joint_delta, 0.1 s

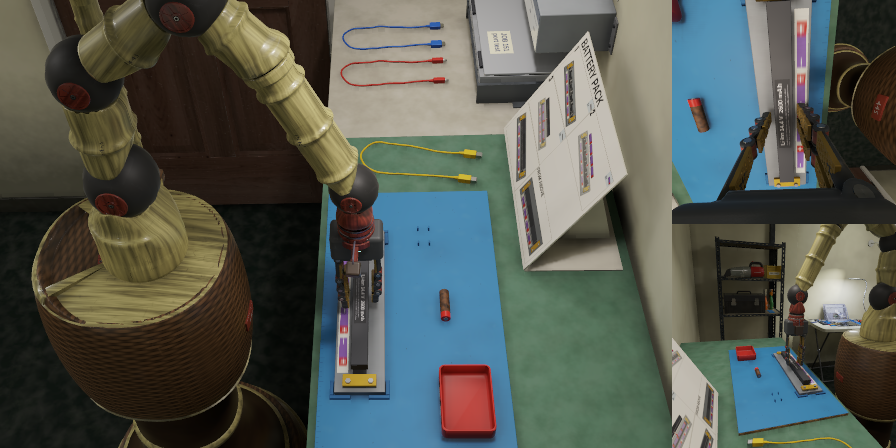R joints 1 0 43 112 0 25 -95, 428 -6 62, 0 0 -100, -100 -6 0, 42. Torso joints 267. Camera 557 -970 1320, -11 67 -74, 99 10 -6

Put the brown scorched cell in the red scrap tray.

R500494486495504525496490
